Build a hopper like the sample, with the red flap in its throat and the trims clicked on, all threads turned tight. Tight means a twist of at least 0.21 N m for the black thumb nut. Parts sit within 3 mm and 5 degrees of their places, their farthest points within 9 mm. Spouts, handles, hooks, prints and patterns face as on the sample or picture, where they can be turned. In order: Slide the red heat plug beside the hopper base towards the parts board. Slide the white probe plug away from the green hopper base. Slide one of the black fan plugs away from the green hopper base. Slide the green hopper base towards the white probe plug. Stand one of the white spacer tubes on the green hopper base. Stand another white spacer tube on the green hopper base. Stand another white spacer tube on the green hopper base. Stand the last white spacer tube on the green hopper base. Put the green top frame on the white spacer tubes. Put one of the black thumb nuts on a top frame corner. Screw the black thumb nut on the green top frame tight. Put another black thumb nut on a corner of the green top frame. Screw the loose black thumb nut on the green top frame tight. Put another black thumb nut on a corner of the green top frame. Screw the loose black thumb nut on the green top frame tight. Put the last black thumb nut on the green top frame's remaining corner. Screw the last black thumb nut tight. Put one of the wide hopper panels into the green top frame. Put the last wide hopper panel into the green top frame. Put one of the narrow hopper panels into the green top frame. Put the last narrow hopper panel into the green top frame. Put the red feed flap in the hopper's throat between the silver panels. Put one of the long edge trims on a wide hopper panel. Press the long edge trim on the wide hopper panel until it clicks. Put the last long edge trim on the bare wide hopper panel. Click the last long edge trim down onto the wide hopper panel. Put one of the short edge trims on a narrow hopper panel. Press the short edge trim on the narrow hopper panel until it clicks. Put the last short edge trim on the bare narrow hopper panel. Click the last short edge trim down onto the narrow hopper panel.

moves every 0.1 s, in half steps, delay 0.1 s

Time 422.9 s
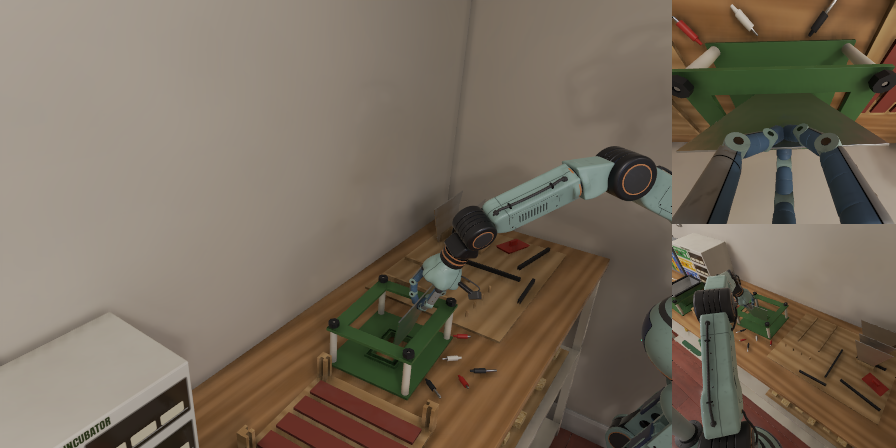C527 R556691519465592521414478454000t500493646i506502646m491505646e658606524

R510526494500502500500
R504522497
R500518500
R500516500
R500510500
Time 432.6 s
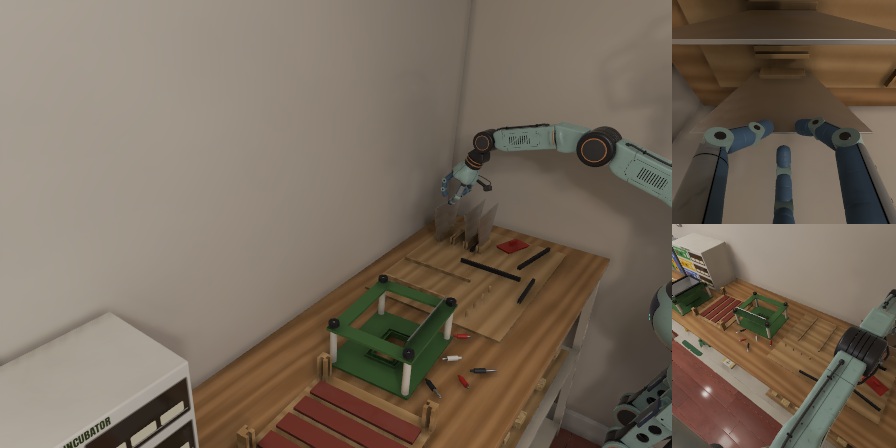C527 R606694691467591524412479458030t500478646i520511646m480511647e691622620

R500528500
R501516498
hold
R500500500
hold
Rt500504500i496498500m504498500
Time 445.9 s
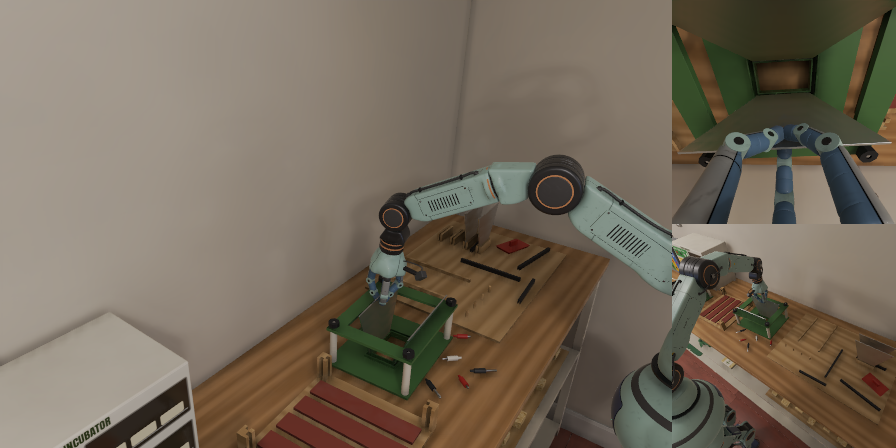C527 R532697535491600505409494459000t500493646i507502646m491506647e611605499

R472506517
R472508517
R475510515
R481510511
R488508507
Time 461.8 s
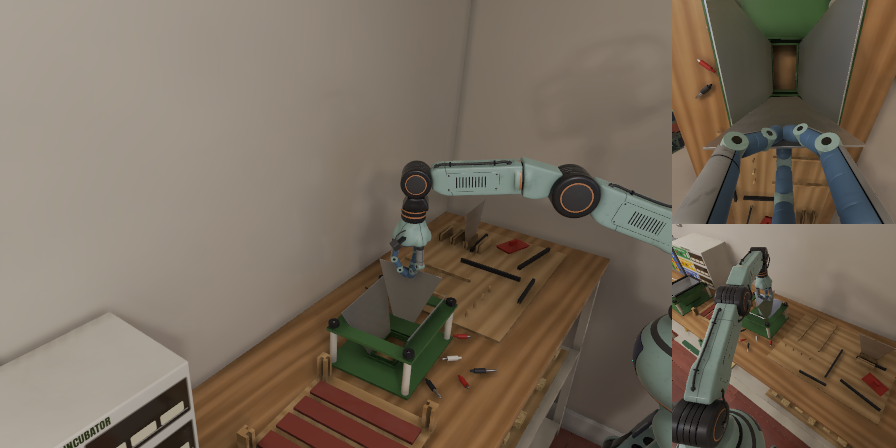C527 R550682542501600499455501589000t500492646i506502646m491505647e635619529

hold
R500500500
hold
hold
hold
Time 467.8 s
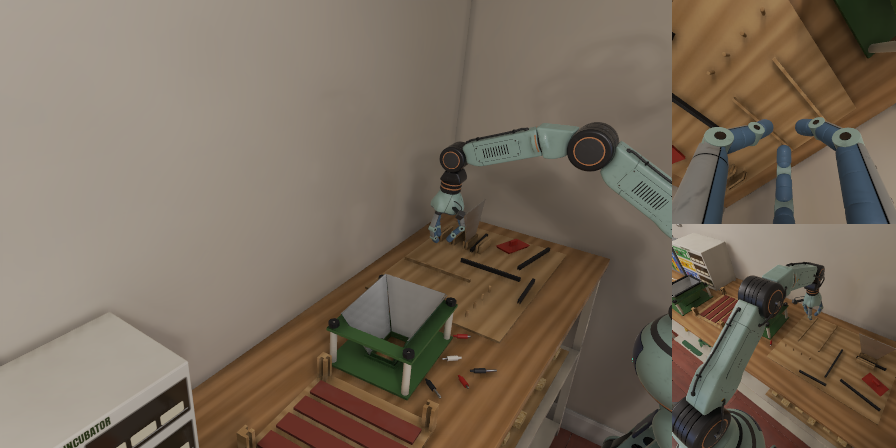C527 R585687609494600503403494522030t500477646i520512647m480511646e657602560

R547498594504456500500
R547498594504456500500
R549498595504456500500
R548498593506458501500
R547498590507458499500
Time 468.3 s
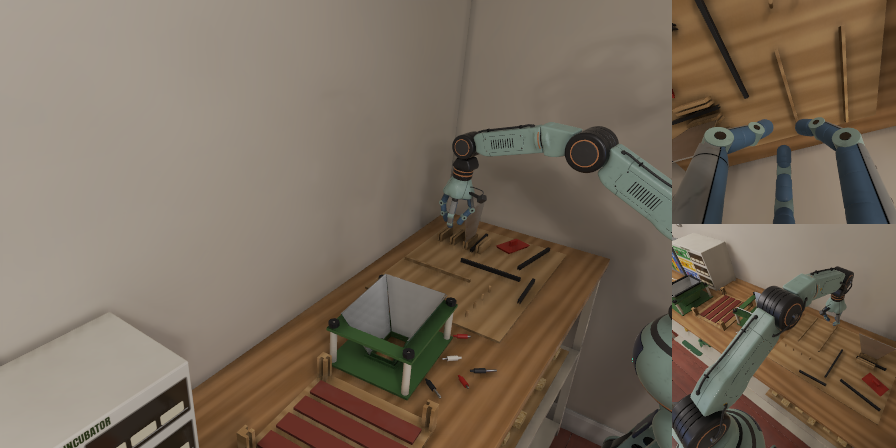C527 R597686635492600504402493481030t500477646i520512647m480511646e663609573

R540498578505464498500
R529500559504472500500
R516500535502484501500
R506498514
R501500503
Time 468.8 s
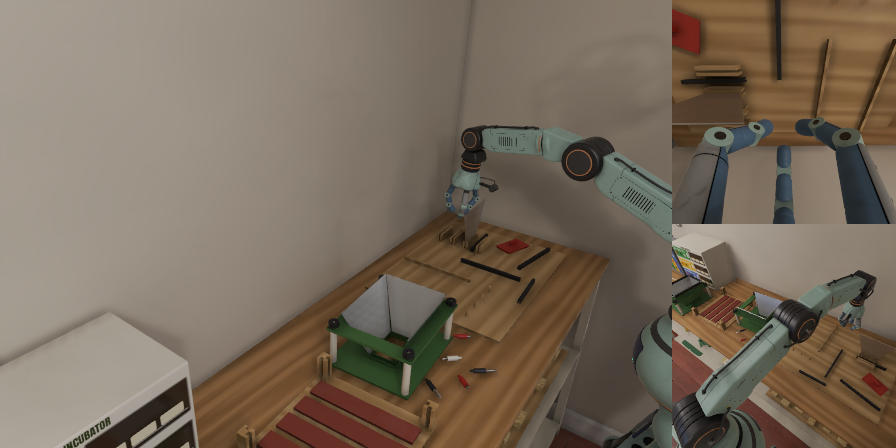C527 R604686649491599504408493460030t500477646i520512647m480511646e666617580

R500500500503500499500
R500500500
R501500498500500500500
R500500500
hold
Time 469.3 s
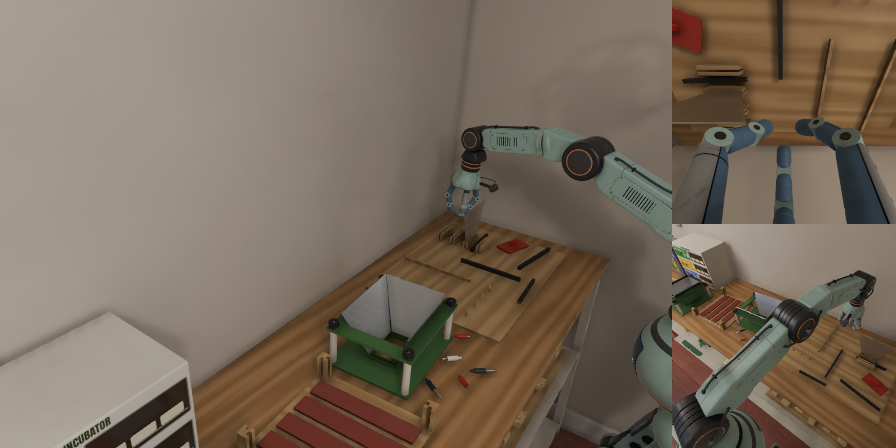C527 R604686649491599505409494460030t500477646i520512647m480511646e666617580

hold
B500499500
B500494500
B500487500
B500480500
B500475500
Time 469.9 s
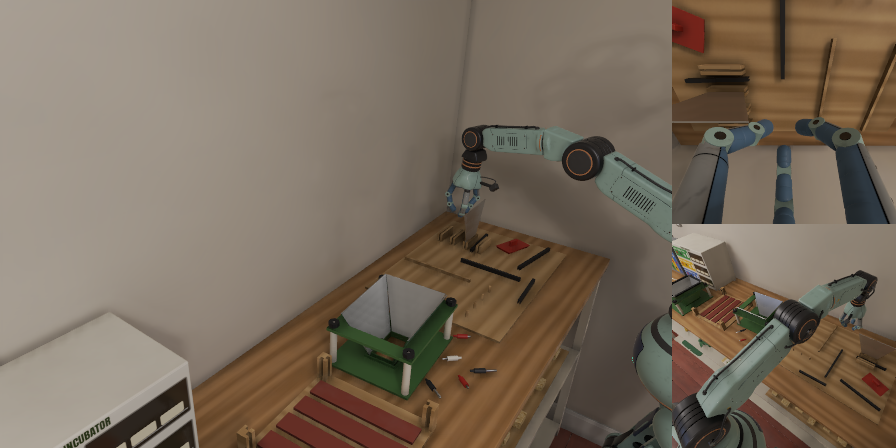C527 R606686652491599505408494460030t500477646i520512647m480511646e669617584

B500471500
B500468500
B500466500
B500467500
B500468500
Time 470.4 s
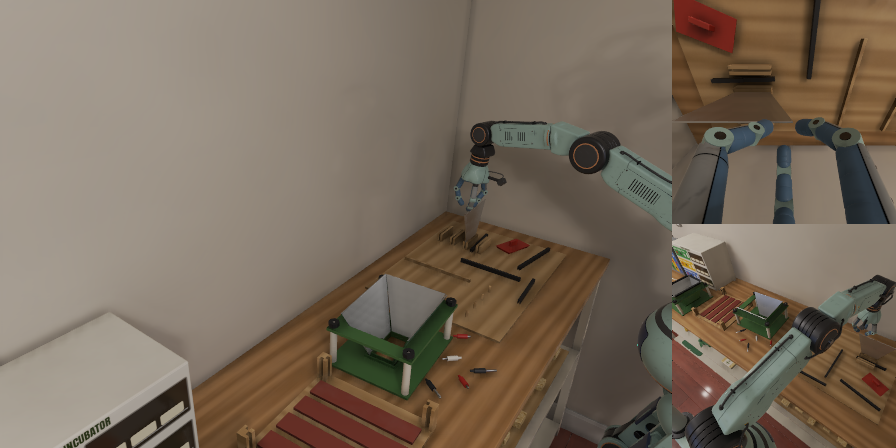C527 R617686666491599505408494460030t500477646i520512647m480511646e679617598

B500472500
B500476500
B500480500
B500486500
B500494500
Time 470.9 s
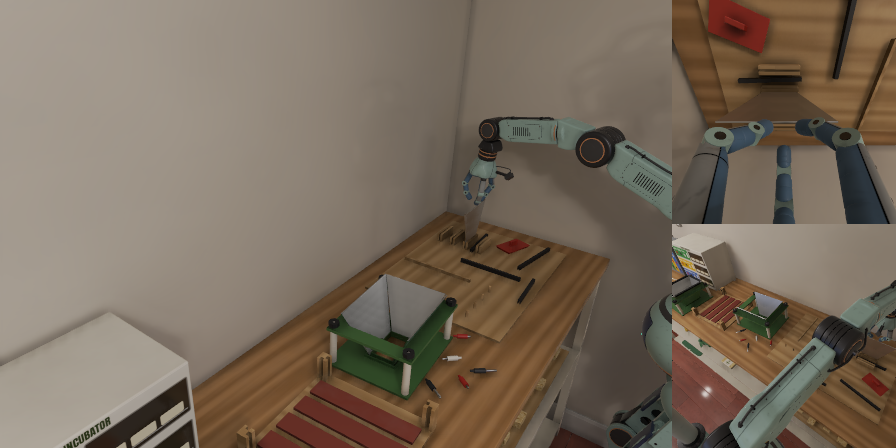C527 R625686677491599505409494460030t500477646i520512647m480511646e686617608

hold
hold
hold
hold
hold
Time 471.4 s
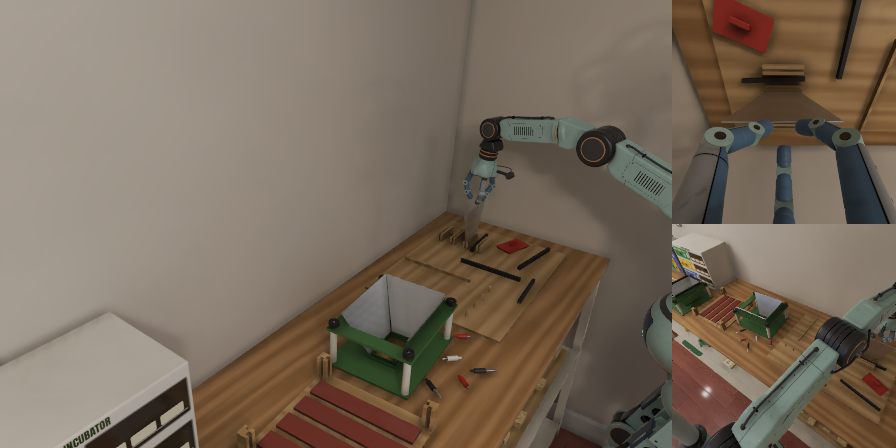C527 R625686677491599505408494460030t500477646i520512647m480511646e687617608

hold
hold
hold
hold
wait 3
R501516498
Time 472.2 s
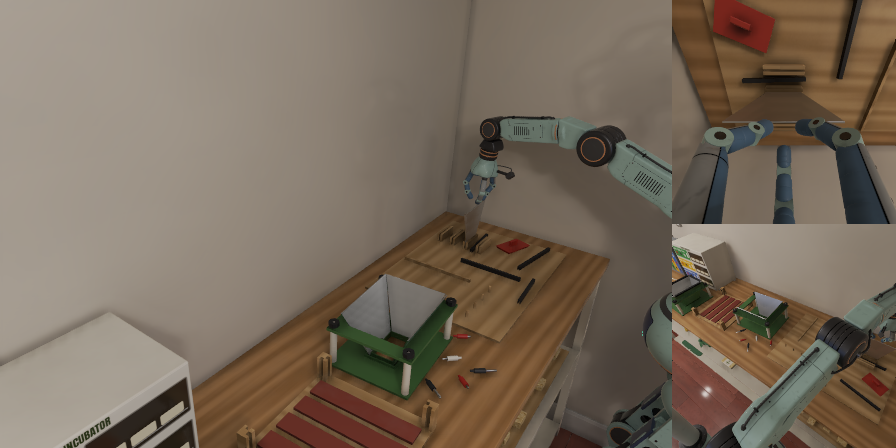C527 R625686677491599505408494460030t500477646i520512647m480511646e687617608

R504532497
R503536499
R500534500
R500534500
R500530500
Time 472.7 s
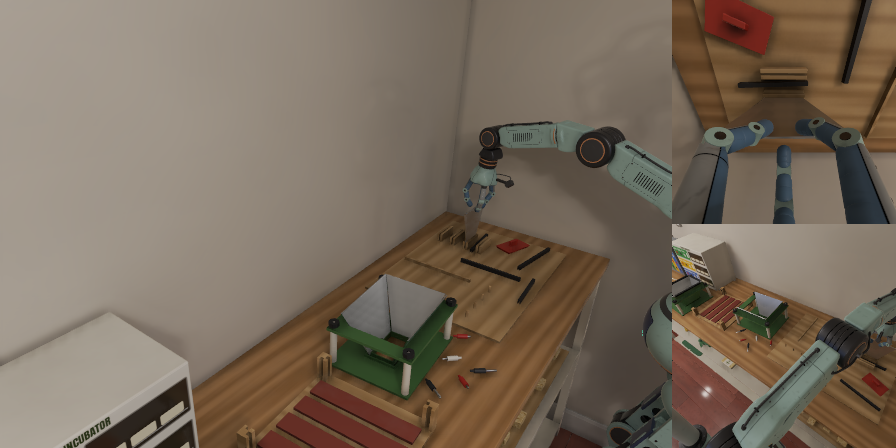C527 R626695677491599505408494460030t500477646i520512647m480511646e686618608

R500516500
R500504500502500501500
hold
hold
Rt500504500i496497500m504498500
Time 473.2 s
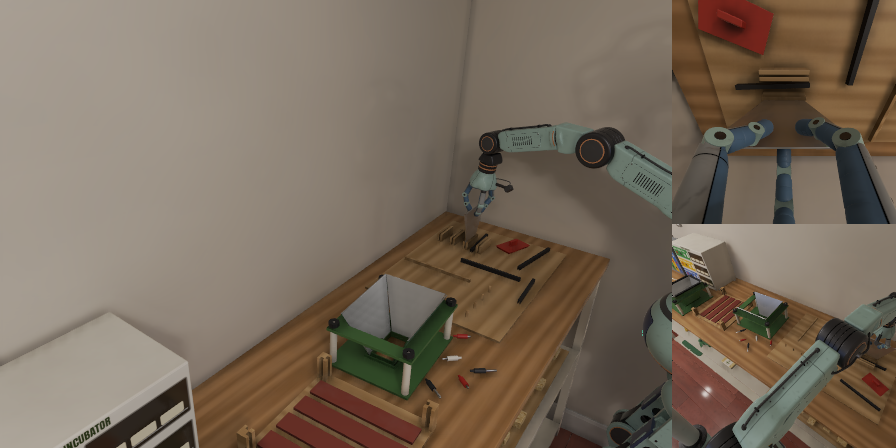C527 R626697677491599506408494460030t500477646i520512647m480511646e686618608

hold
Rt500505500i496497500m504498500
Rt500504500i495497500m504497500
Rt500504500m504497500
Rt500504500i495498500m504497500
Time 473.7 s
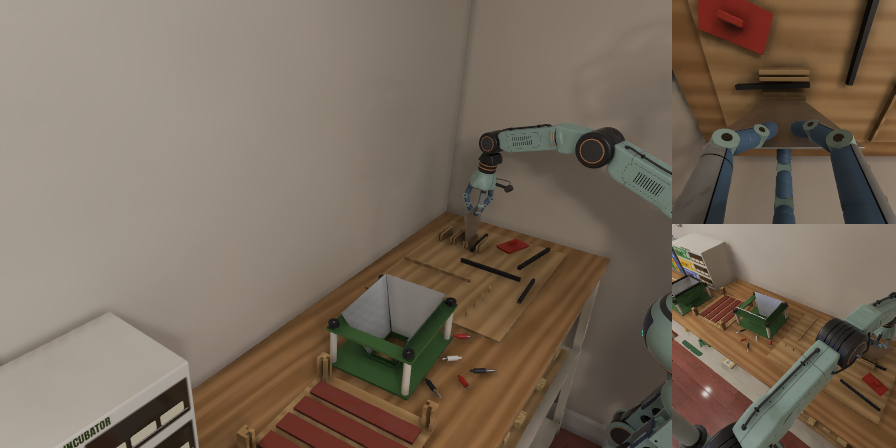C527 R626697677491599506408494460016t500484646i514508647m486508647e686618608

Rt500504500i495497500m505498500
Rt500504500i495497500m505498500
Rt500504500i495497500m505498500
Rt500505500i495497499m501499499
Rt500505500i499500499m500500499
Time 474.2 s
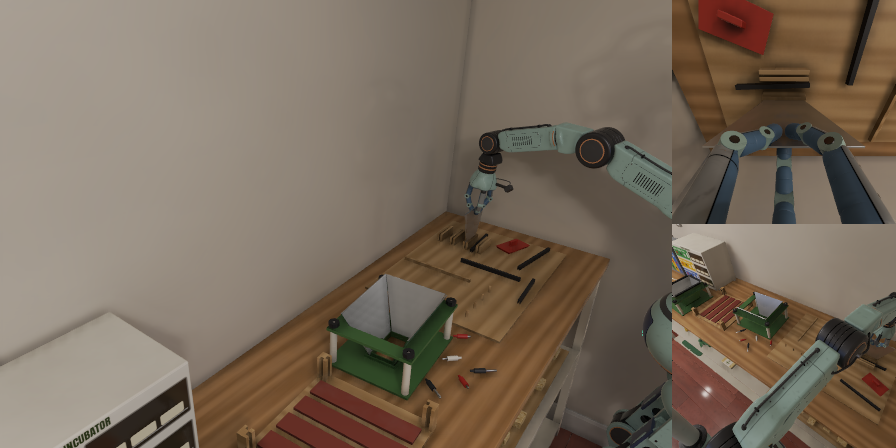C527 R626697677491599506408494460005t500490647i508504647m490506648e686618608

Rt500505500
Rt500502499i496498498m504497498
Rt500505496i491495495m510494495
Rt500509494i486492492m515491492
Rt500510494i486492491m515491491
R500496500
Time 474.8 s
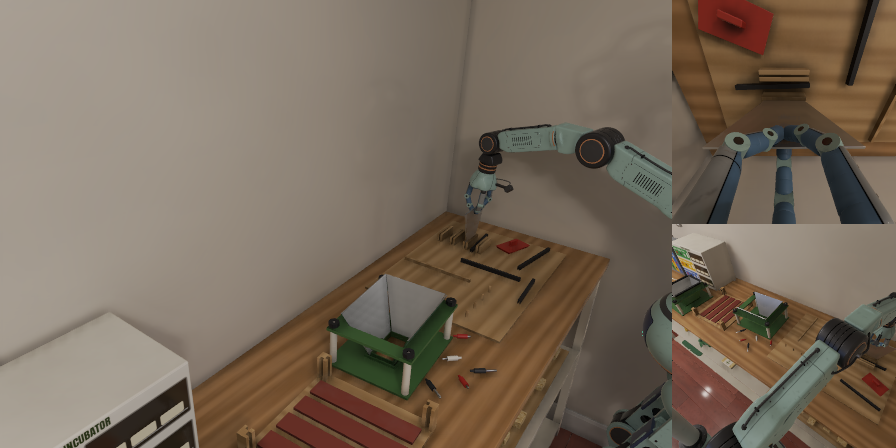C527 R626697677491599506408494460000t500493646i506503646m491505647e686618608

R500484500
R500468500
R500460500
R498458495500498500500
R492460480501492498500
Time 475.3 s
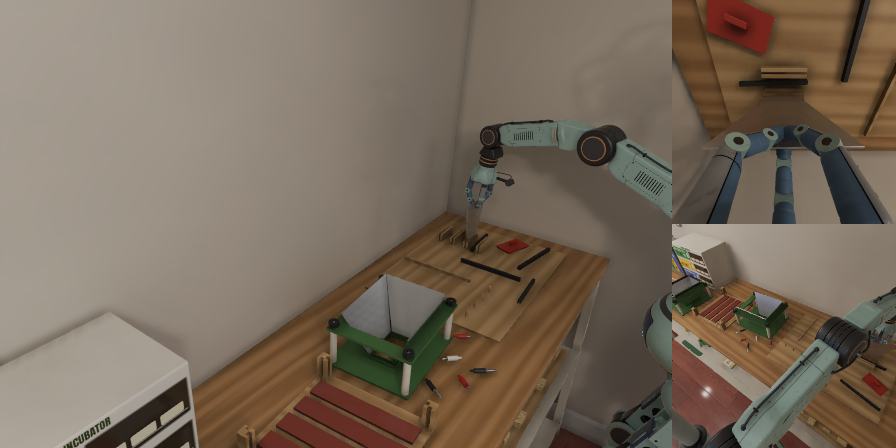C527 R626690677491599506409494460000t500493646i506503646m491505647e687615607

R483462463501482498500
R472468439500472496500
R464468420500462496500
R459466411500458496500
R459466411502458496500
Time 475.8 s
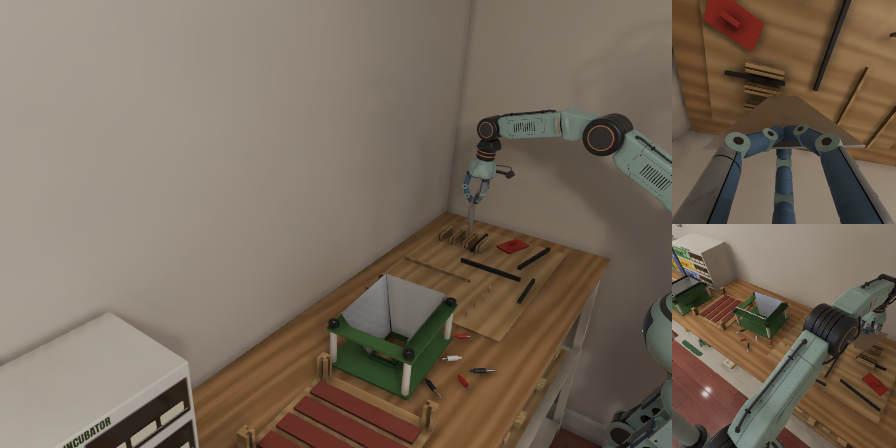C527 R618680659493600504424497436000t500493646i506503646m491505647e684604597

R459466411502456496500
R458464408500456496500
R458464408500456496500
R460466409500456496500
R460466409500458496500
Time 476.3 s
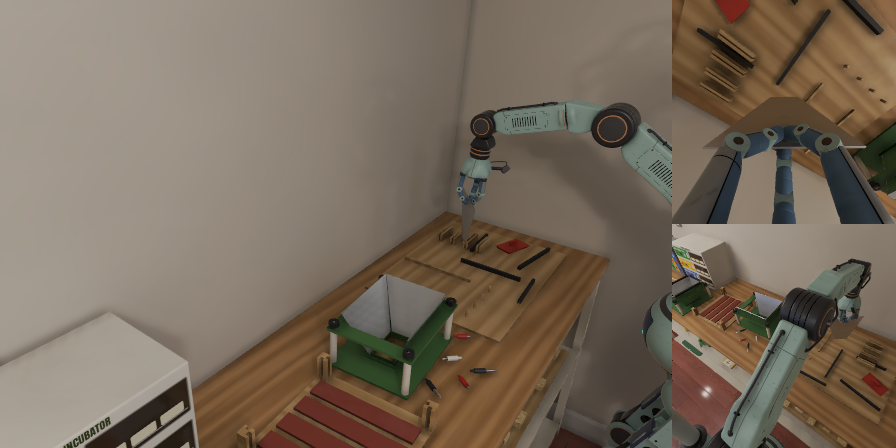C527 R607671634495600503456501410000t500493646i506503646m491505647e681595584

R458466408500456496500
R458466408497456496500
R457466410497456496500
R459466411499456497500
R460466409499458497500
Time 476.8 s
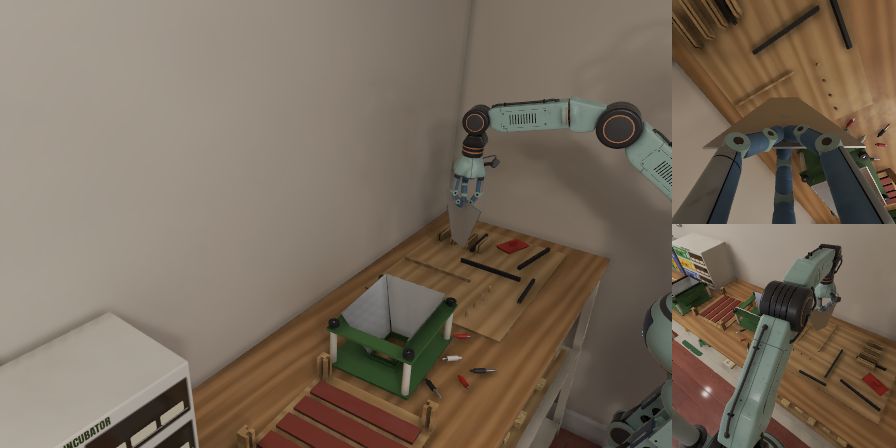C527 R596662609497600501497501400000t500493646i506503646m491505647e676593573

R458464408499456497500
R459466411499456497500
R460468414497458496500
R464472420497462496500
R472476435498470499500
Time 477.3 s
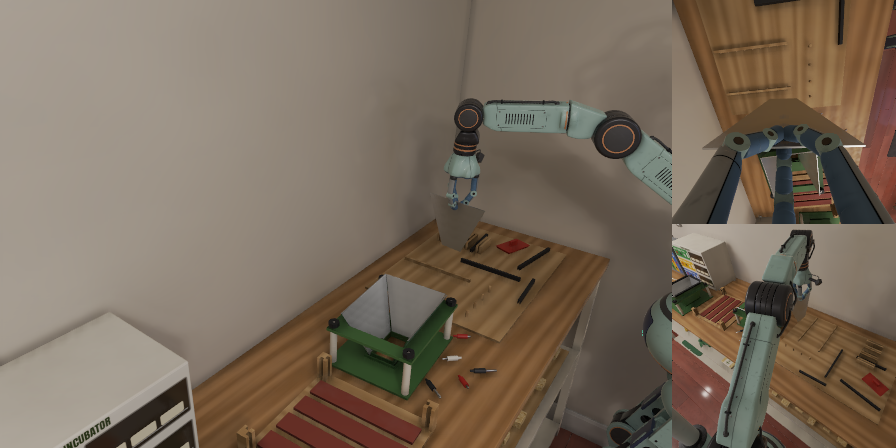C527 R585653585500600500536500407000t500493646i506503646m491505647e669598563

R480482455498478499500
R491490478
R496498494
R500500500499500502500
hold
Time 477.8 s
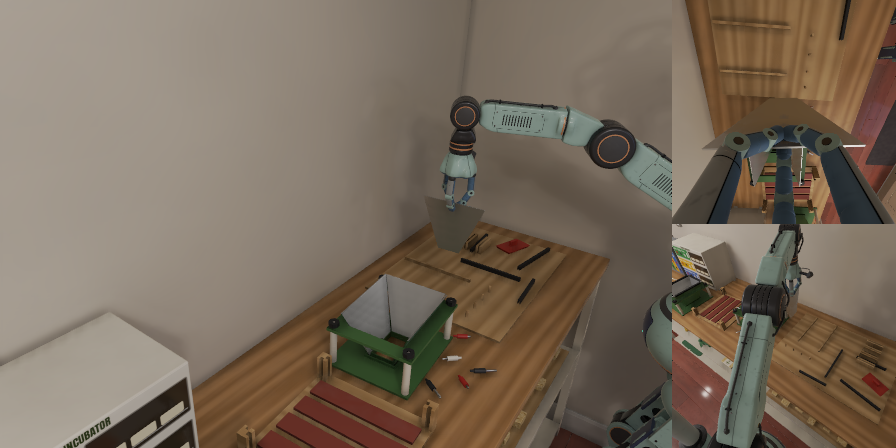C527 R583650579500600499545499411000t500493646i506503646m491505647e666601560

hold
hold
B500502500
B500506500
B500510500
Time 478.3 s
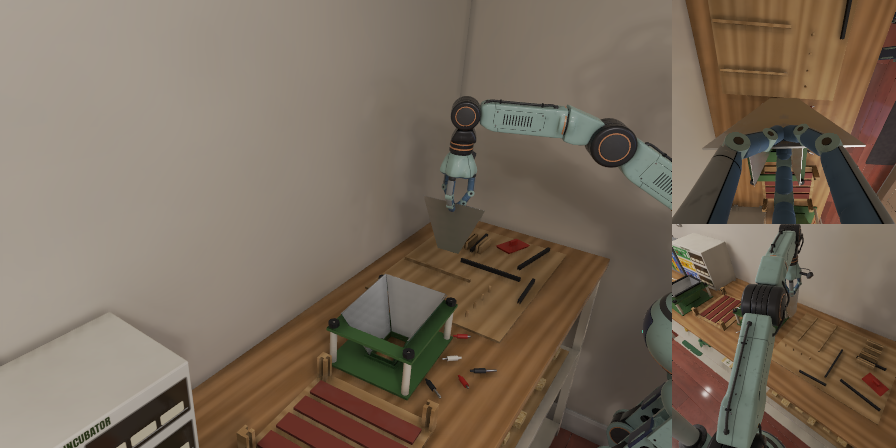C527 R582651578500600499545499411000t500493646i506503646m491505647e666600560

B500513500
B500517500
B500521500
B500524501
B500526501
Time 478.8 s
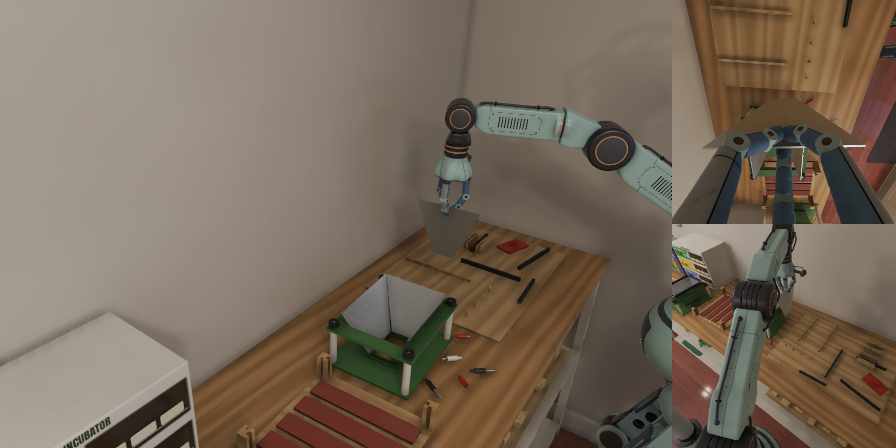C527 R576651570500600499546499411000t500493646i506503646m491505647e660600552

B500529500
B500532500
B500534501
B500535501
B500536500
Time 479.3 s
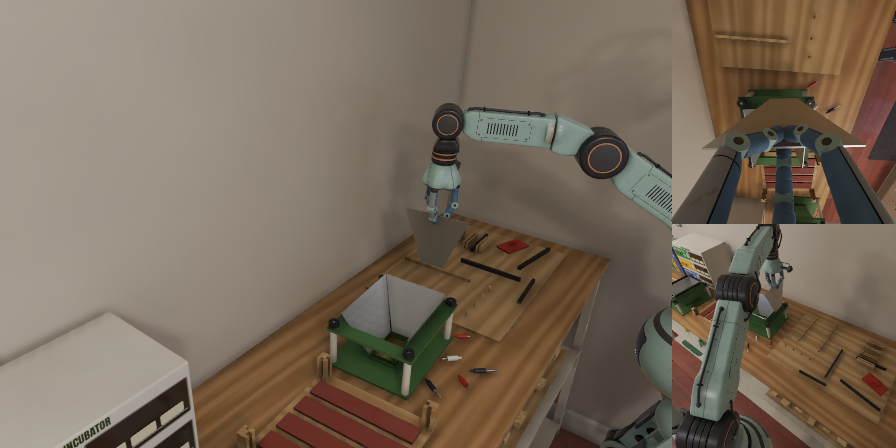C527 R565651555500600499546499411000t500493646i506503646m491505647e649600537

B500538500
B500539500
B500538501
B500537501
B500537501
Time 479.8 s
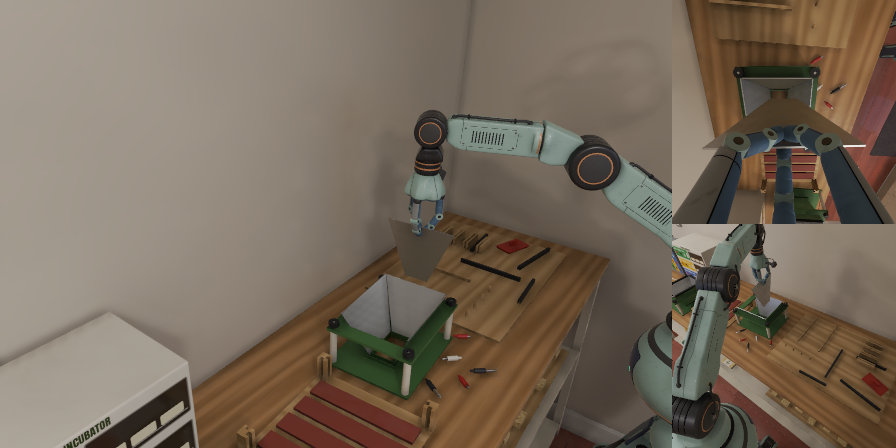C527 R553651538500600499546499411000t500493646i506503646m491505647e637600520

B500536500
B500535500
B500533500
B500530501
B500527501
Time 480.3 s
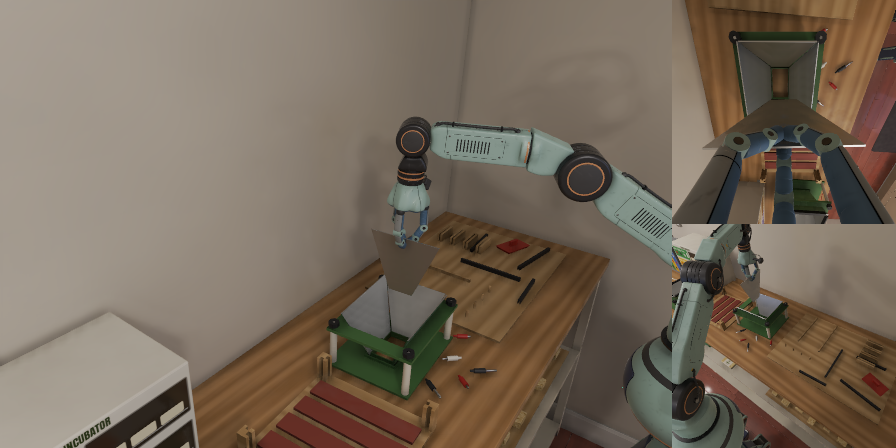C527 R542651523500600499546499411000t500493646i506503646m491505647e626600505

B500525500
B500521500
B500518500
B500514500
B500511500
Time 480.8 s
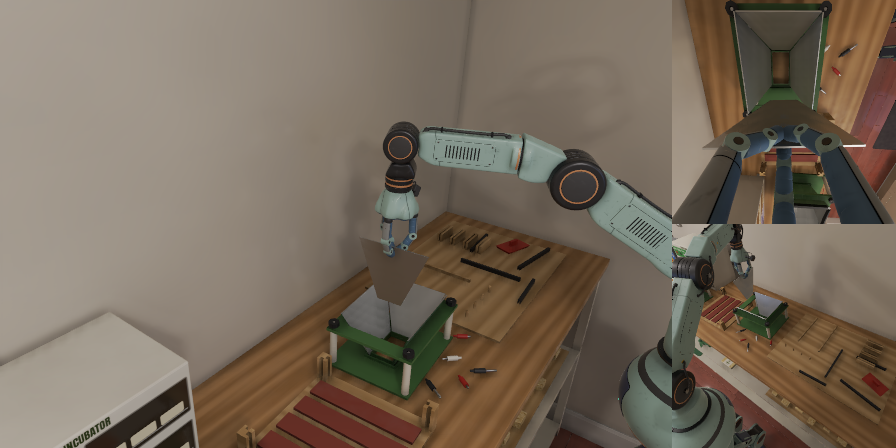C527 R535651514500600499546499411000t500493646i506503646m491505647e619600496

B500507500
B500503500
hold
hold
hold
